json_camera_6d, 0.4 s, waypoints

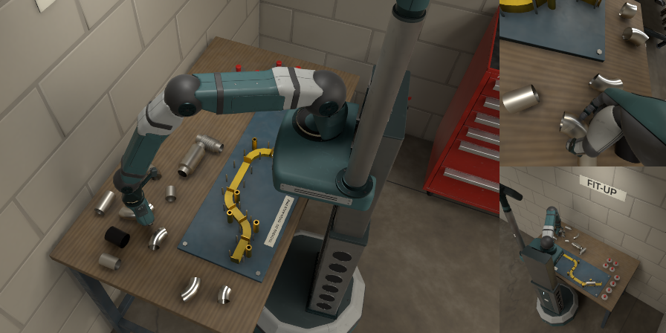R -350 149 1494, -30 6 95, 39 92 6, 27, tips 15 17 124, 15 74 125, 6 44 74. Base. Camera 2162, 0 -60 -80
{"arm": {"position": [-0.350, 0.149, 1.494], "rotation": [0.870, -0.393, 0.297, 0.393, 0.917, 0.064], "gripper": 0.027, "thumb": [0.015, 0.017, 0.124], "index": [0.015, 0.074, 0.125], "middle": [0.006, 0.044, 0.074]}, "base": [0.000, 0.000, 0.000]}

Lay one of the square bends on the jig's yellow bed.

{"arm": {"position": [-0.350, 0.151, 1.498], "rotation": [0.868, -0.395, 0.301, 0.395, 0.917, 0.066], "gripper": 0.019, "thumb": [0.015, 0.020, 0.124], "index": [0.015, 0.067, 0.126], "middle": [0.006, 0.043, 0.075]}, "base": [0.000, 0.000, -0.001]}
